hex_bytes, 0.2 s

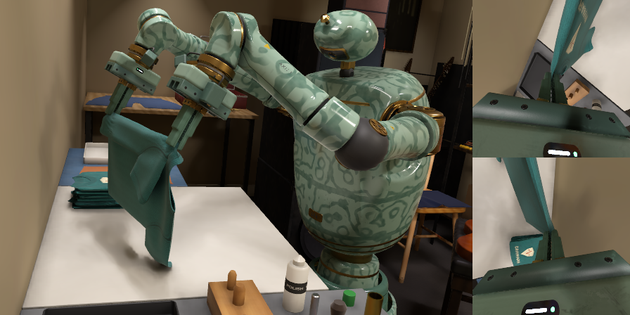R -261 171 1030, -38 89 -25, -73 -46 -51, 4. L -87 171 777, -39 88 -26, 72 47 50, 4. Base. Camera 443, 2 24 97, 100 -9 0

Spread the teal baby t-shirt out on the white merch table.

8208F479C77C846788FFF7E77C174688B7BD785FEE800800800
